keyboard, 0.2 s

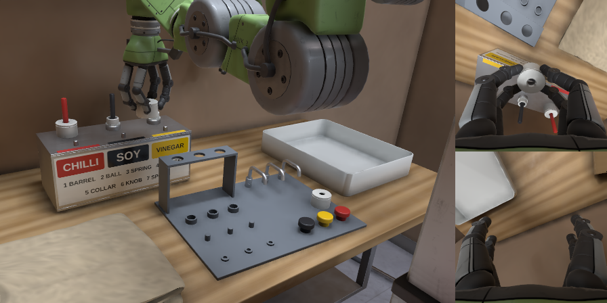R 73 244 1232, 0 100 0, -98 0 -22, 126, tips 18 -74 147, 18 74 147, -18 74 147, -18 -74 147. L -160 259 851, 1 100 0, -53 0 -85, 25, tips 19 21 145, 18 -21 145, -18 -21 146, -18 22 145. Base. Camera 501, 3 39 92, 100 -6 0

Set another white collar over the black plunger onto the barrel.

L> a34 r16 w25 q7 x15 index 0 1 -1
